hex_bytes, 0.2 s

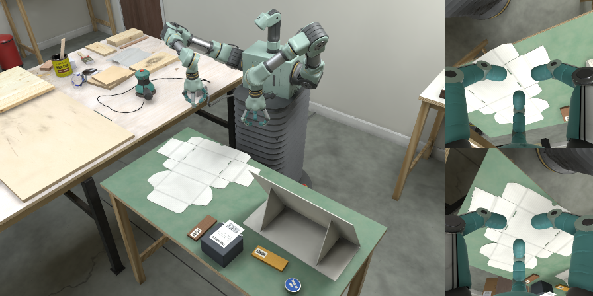R -180 1022 1659, 0 100 0, 83 0 -55, 37, tips 0 -26 132, 23 14 132, -23 14 132. L 106 1021 1473, 1 100 0, 84 -1 -55, 36, tips 0 26 133, 23 -13 132, -23 -13 132. Base. Camera 1236, -3 62 79, 100 4 0

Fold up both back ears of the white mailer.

800800800800800800BD7800800800800800800800800800800800800800800800BD48008008008008008008008008007CB6D4829
